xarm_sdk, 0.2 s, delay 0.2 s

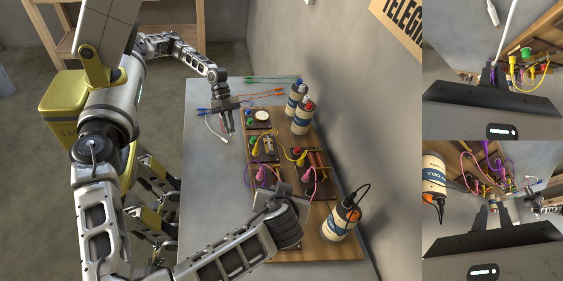R 465 -247 259, 26 70 -67, -94 34 -1, 24. L 379 121 99, 20 -69 -70, 98 19 9, 10. Base. Camera 291 -582 845, 1 66 -75, 100 -4 -2
right.set_servo_cartesian([465.0, -247.4, 258.9, -179.4, 48.0, -109.6])
right.set_gripper_position(187)
left.set_servo_cartesian([378.9, 121.1, 99.4, 172.5, 45.2, 95.8])
left.set_gripper_position(79)
base.move(0.0, 0.0, 0.0)

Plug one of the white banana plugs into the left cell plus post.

right.set_servo_cartesian([465.0, -247.5, 258.9, -179.4, 48.0, -109.6])
left.set_servo_cartesian([349.1, 17.1, 185.0, 157.7, 44.3, 72.0])
left.set_gripper_position(0)
